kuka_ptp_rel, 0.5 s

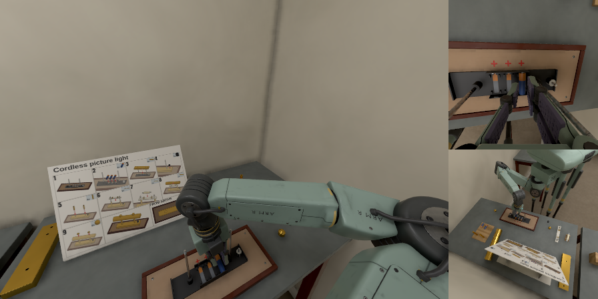R joints 60 110 -69 142 -68 95 53, 508 45 60, 9 -15 -98, 51 -84 18, 16. Torso joints 613. Base. Camera 248 7 517, 91 7 -41, 8 -100 0

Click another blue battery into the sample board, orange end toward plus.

PTP_REL {A1 -3.73, A2 -0.88, A3 -1.61, A4 -11.81, A5 0.34, A6 1.53, A7 -8.62}
GRIP(25.8)
